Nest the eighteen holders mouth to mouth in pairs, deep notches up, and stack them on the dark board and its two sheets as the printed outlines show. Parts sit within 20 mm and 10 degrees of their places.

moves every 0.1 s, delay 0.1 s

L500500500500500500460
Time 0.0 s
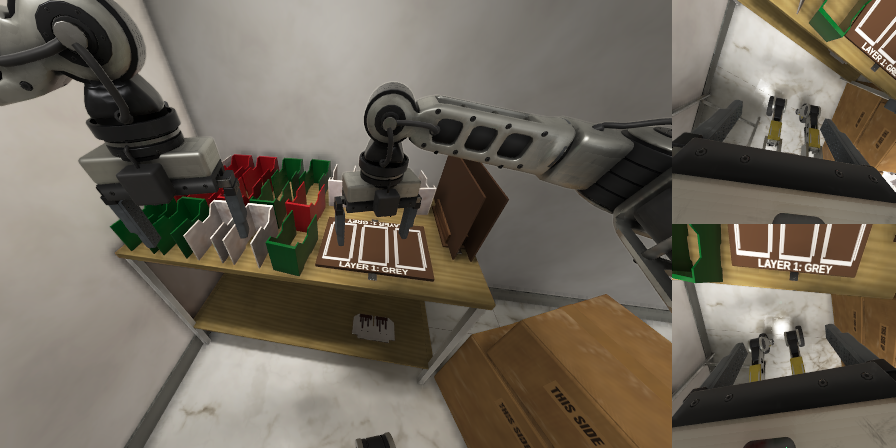C541 R517575321500600500599500515110e586530302 L452556302500600500599500515110e391514267 E491541

R508498496501499500500 L510504497498497494460
R522496491504497501500 L525510493495493485460
R533494487506495502500 L541514489492489476460
R538493485506494503500 L553513487488484469500
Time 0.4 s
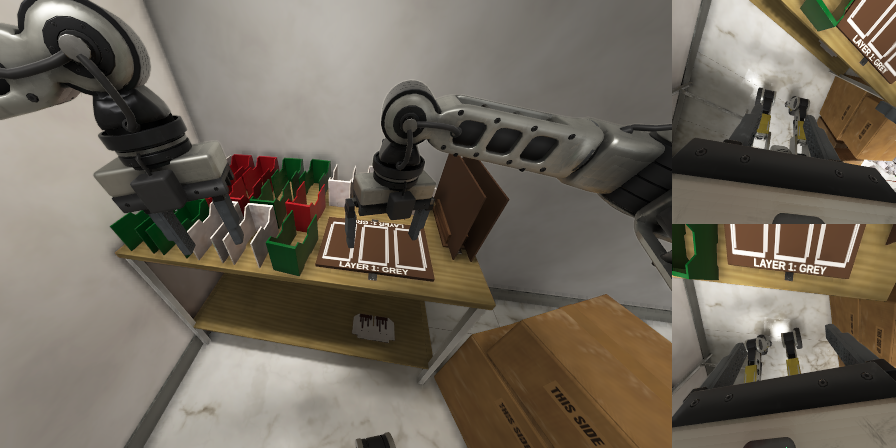C541 R523574319499600504598500518110e591530300 L460558300515599496597486522043e390516267 E491541

R539492484506493503500 L555506489485480466500
R539492483507493502500 L552498493482479466500e493527496
R539492483507493502500 L547489498480478467500
R539492484506494502500 L540482503479477469500
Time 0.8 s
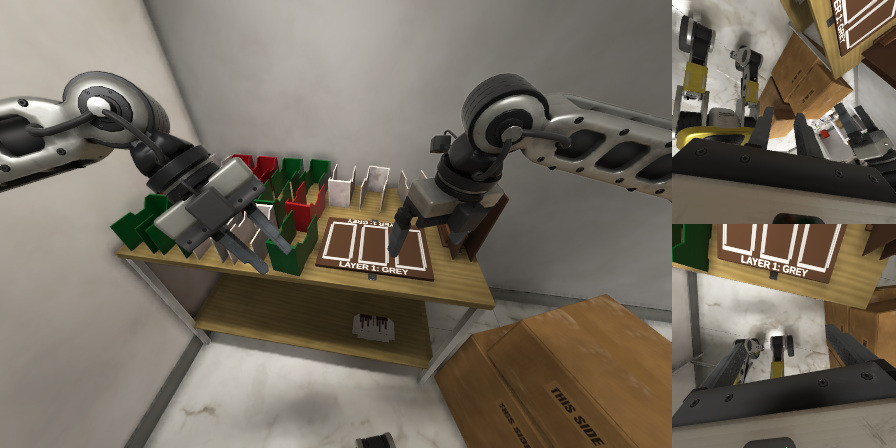C541 R542569311493599515596502529110e613530281 L484559296567573486565452559030e388531266 E491541

R540493484506494502500 L532477509477477470500
R539492483506494502500 L525474514476477471500
R539492483507494502500 L518472521475477472500
R539492484507494502500 L511471525474477473500
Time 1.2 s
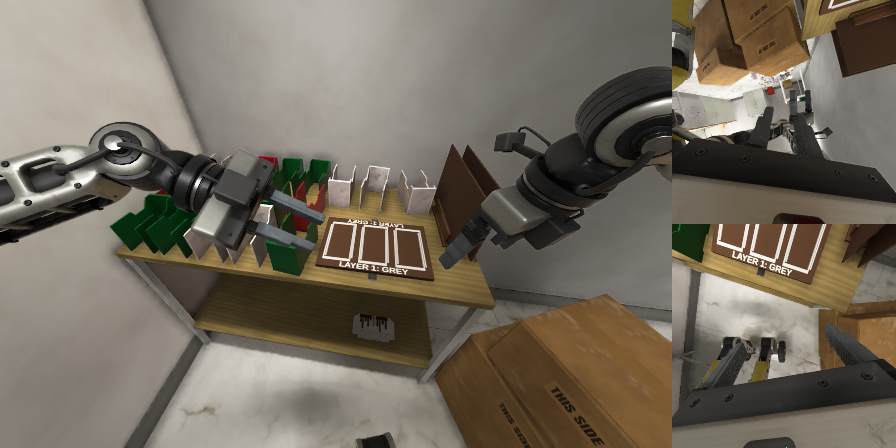C541 R557567304489597523593502537110e624531262 L495550301592539493525459588030e386539264 E491541

R540492484506493502500 L503472530473477474500
R540492483506493502500e504505429 L496474534472478474500
R532494486505495502500e498507443 L492480533475481478500
R521496491504497501500e495507465 L490487527481486484500
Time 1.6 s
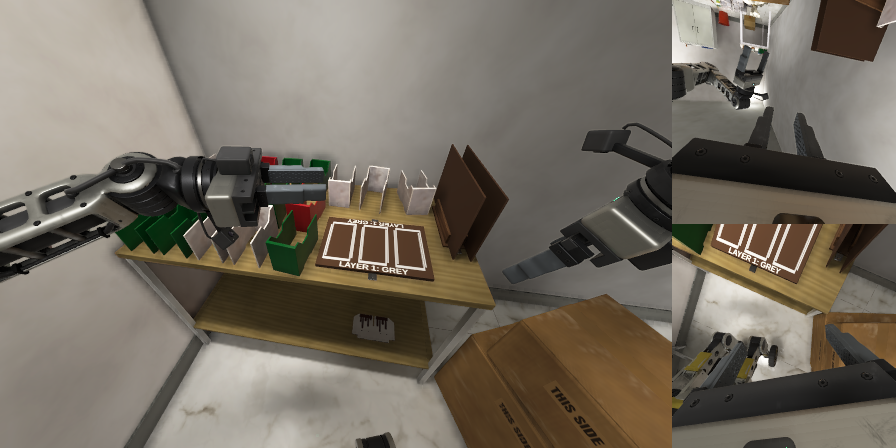C541 R574563297483593531589501546110e629531231 L496538314599503516484497599030e386547261 E491541

R514497495502498500500e497513484 L490490523485489487500
R512498496502499500500e497528496 L490492521485489488500
R509499497501499500500e498528501 L486492527481487485500
Re499514504 L477492535475483481500
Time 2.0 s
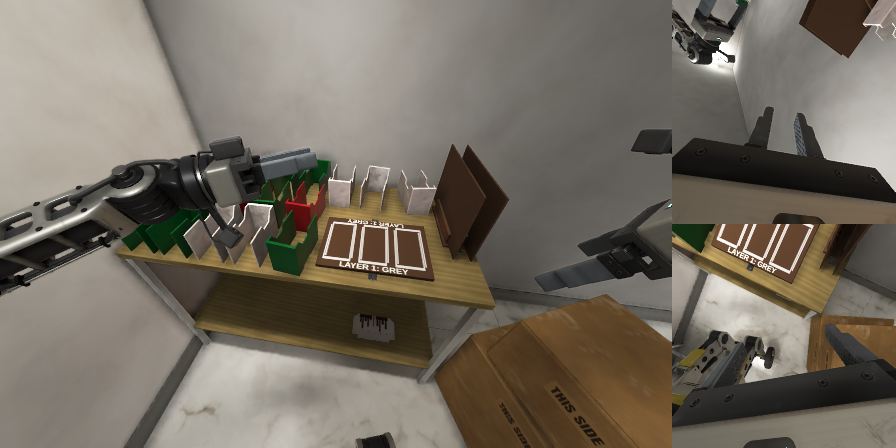C541 R580562295481592534587500549110e627542221 L490534326592489538467531589030e385551259 E491541

L469496541471480478500
R499500500500500500500 L465501541469479477500
L463507538469479478500
L461512535469479478500
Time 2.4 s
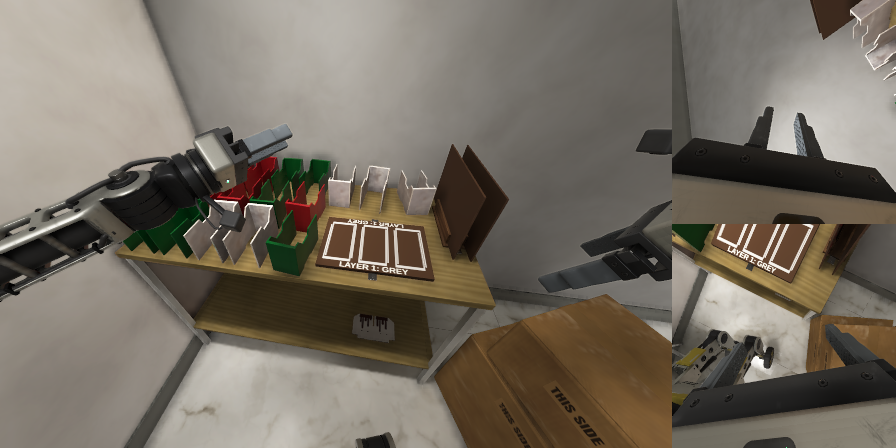C541 R580562295481592534587500549110e627542222 L478533342574485566463572559030e384552258 E491541

L459518531469479479500
L459523526468479479500e496490498
L459527519468478480500e496489498
L460530512467478481500e496491497
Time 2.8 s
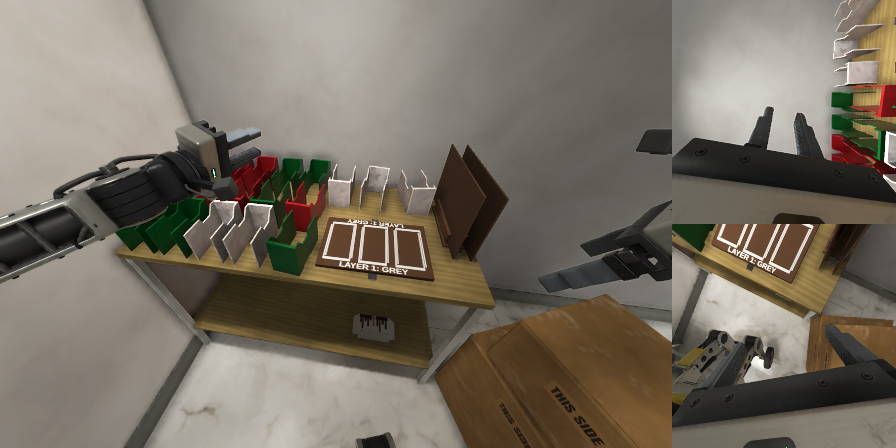C541 R580562295481592534587500549110e627542222 L460541354547503588480598507030e382548257 E491541

L461532505467478482500e497490498
L463535497467478483500e497490498
L466535488467478484500e497489498
L469533479466477485500
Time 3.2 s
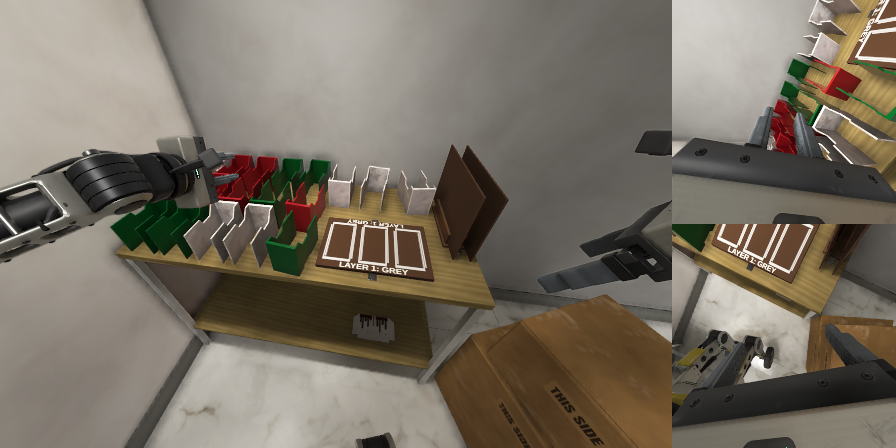C541 R580562295481592534587500549110e627542222 L444556355522539590512590458030e381544255 E491541

L472530469465477487500
L475527460464477488500
L478521452463477490500
L481513445463478493500
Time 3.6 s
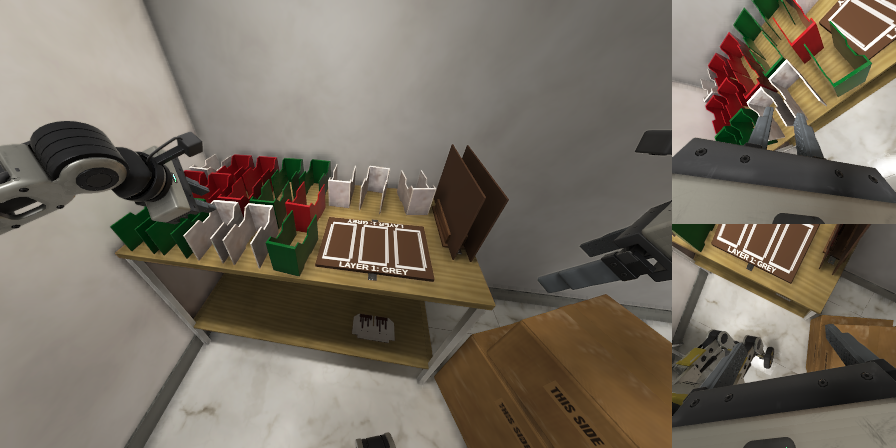C541 R580562295481592534587500549110e627542222 L432568340506577563547554430030e380540254 E491541

L485505440463480495500
L488497438464482497500e499486500
L491492446470486498500
L493491459478490499500
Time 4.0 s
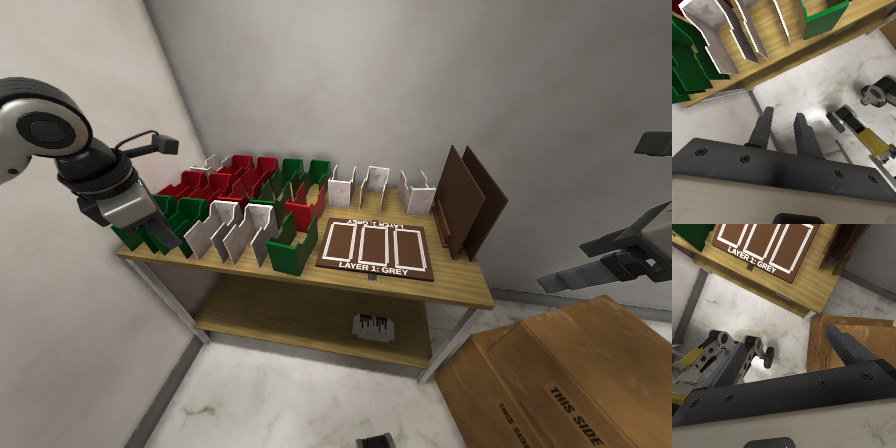C541 R580563295481592534587500549110e627543222 L426570315500599517570512430030e379536254 E491541

L496494476486494500500
L498497491
L500500499
hold
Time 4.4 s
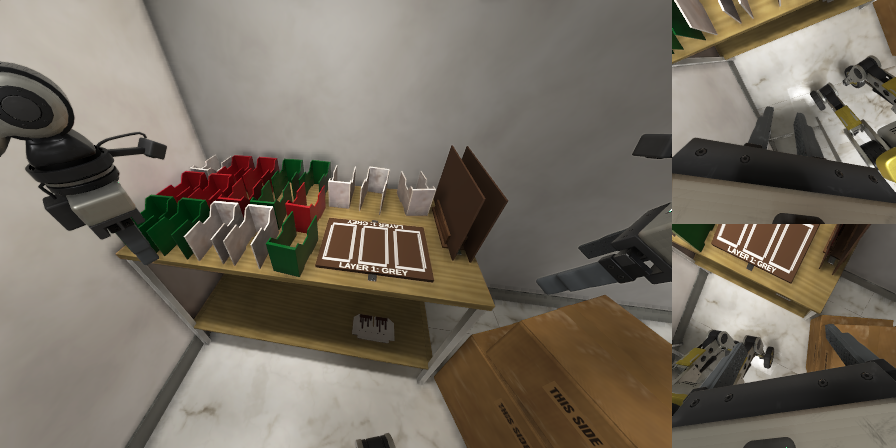C541 R580563295481592534587500549110e627543221 L424568306500600500575500434030e379533254 E491541

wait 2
B501500499
B507500490
B518500476
R501501501 B530499460
R501501501 L501501502 B541498446
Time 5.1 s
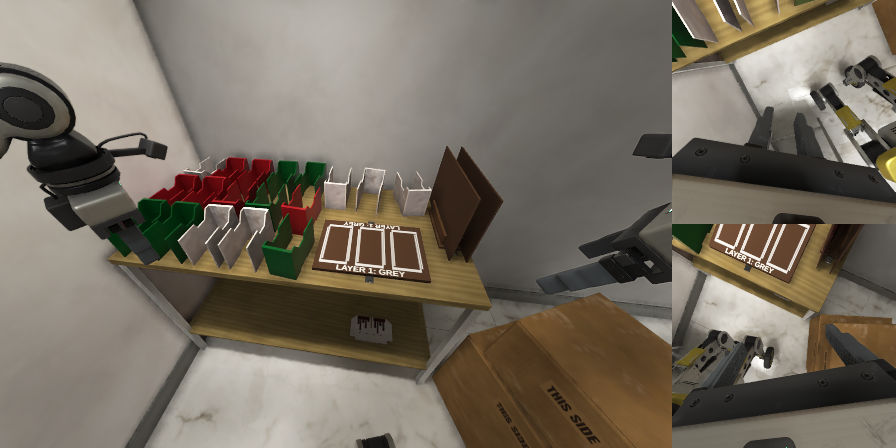C540 R580563295481592534587500549110e627543221 L424568306500600500575500434030e380534258 E491540

B548497436
B551497431
R501500500 L500500501 B552497431
B550497434
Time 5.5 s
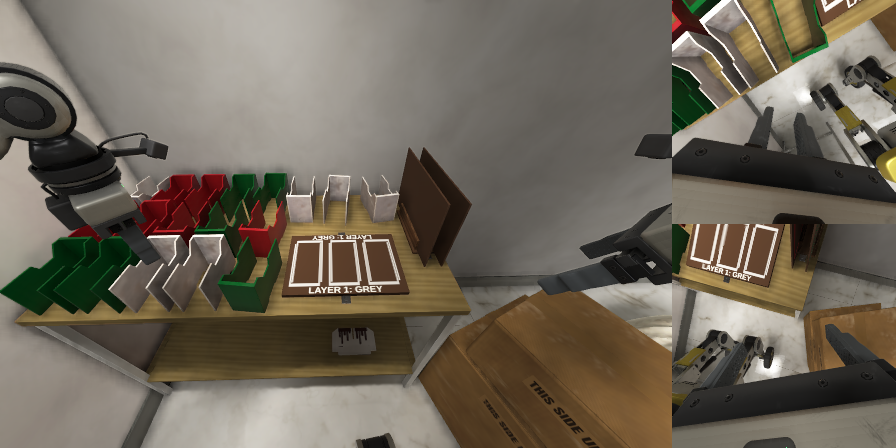C541 R581563294481592534587500549110e627543221 L425568306500600500575500434030e379534254 E491541

R500500500 B544497440
B536498451
B526499465
B514500481
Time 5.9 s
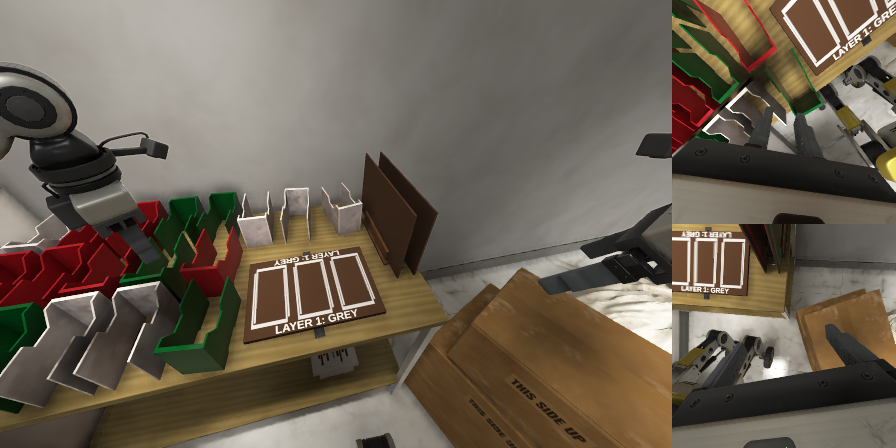C541 R581563294481592534587500549110e627543220 L424568306500600500575500434030e379533254 E491541

R499500500 L499500498 B503500490
B498500483
B499500465
R501500500 L501500501 B500500448
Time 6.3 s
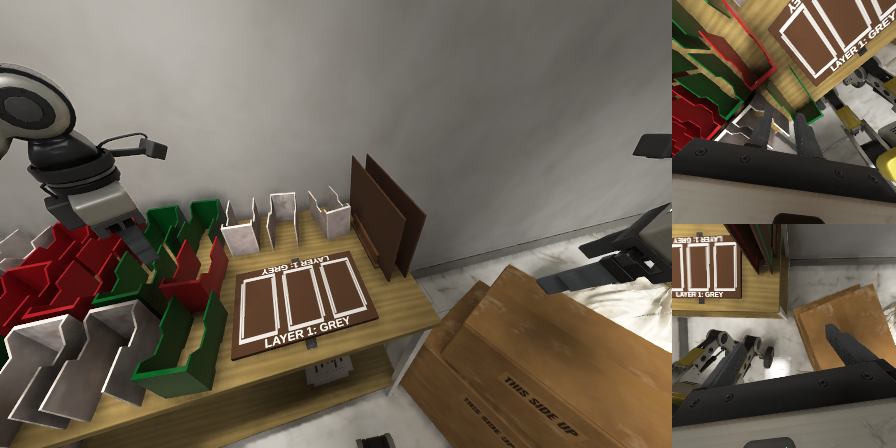C541 R580563295481592534587500549110e627543219 L424568306500600500575500434030e380534256 E491541

R501500500 B501500441
Re500503502 L501500500 B500500443
B500500452
B500500468
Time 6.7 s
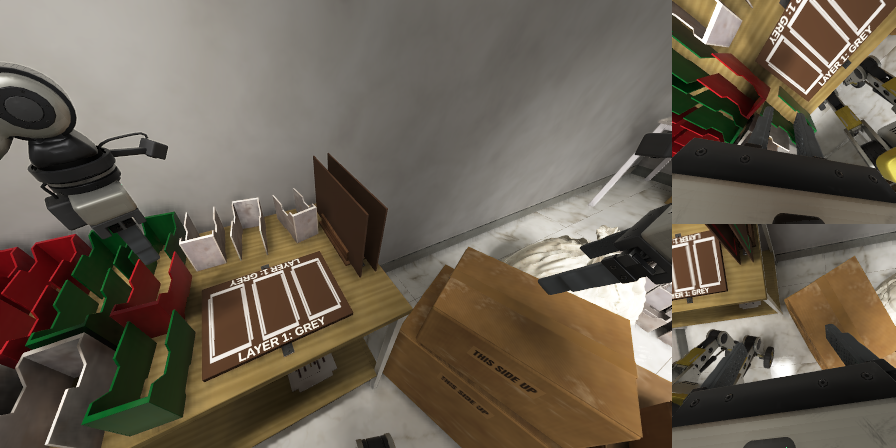C541 R581562294481592534587500549110e627543219 L425568306500600500575500434030e380533256 E491541

L499499500
R499500501 L498500499
hold
hold
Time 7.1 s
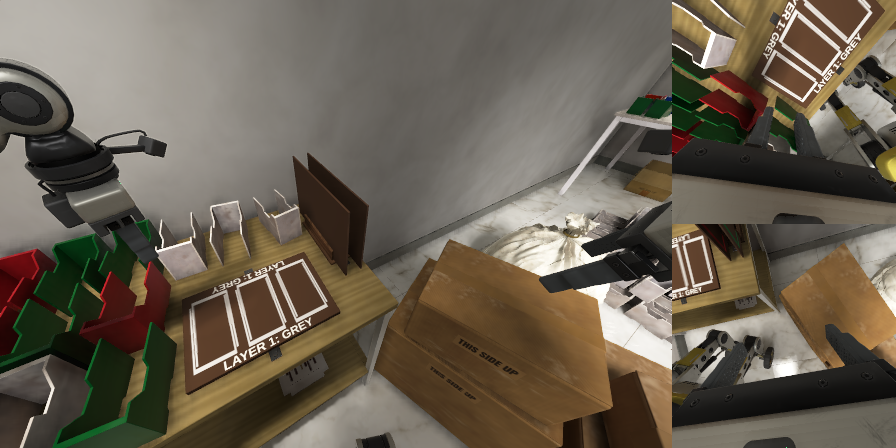C541 R581562295481592534587500549110e627542222 L424567306500600500575500434030e379533254 E491541

hold
E503500
E520501
E550503
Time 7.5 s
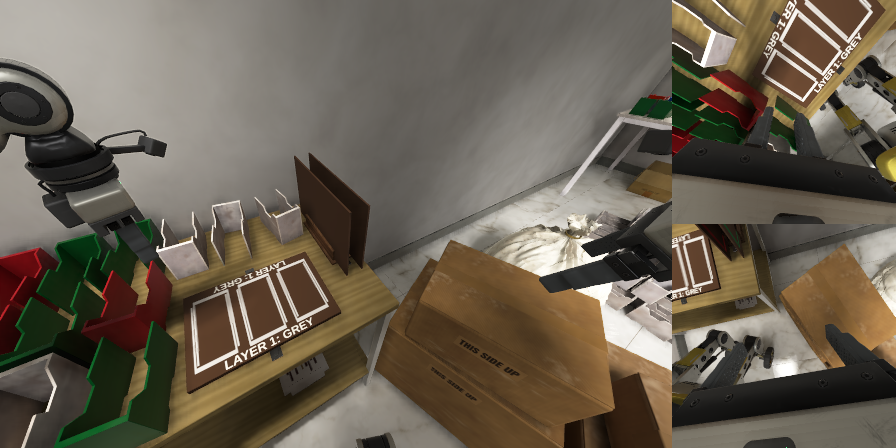C541 R582562293481592534588500548110e627542219 L426567308500600500574500432030e380533256 E492541

E585505
E613506
E627506
E623506
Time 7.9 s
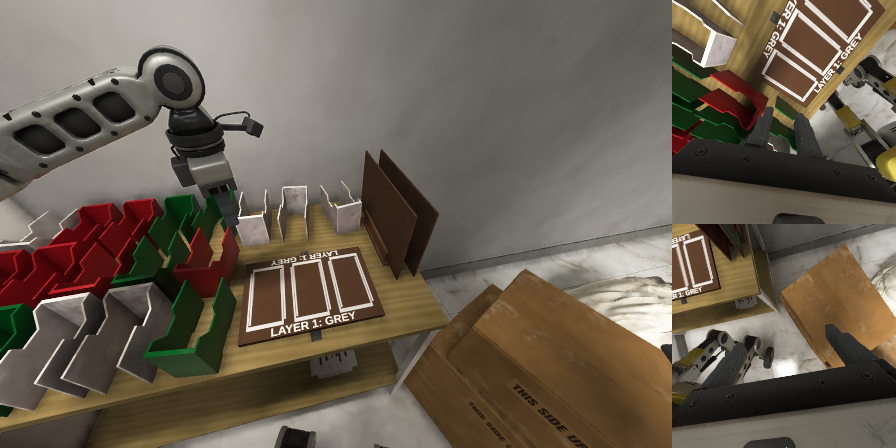C542 R600561261494592539599500515110e618542176 L459567328500600500546500411030e398533295 E512542

E603505
E569504
hold
hold
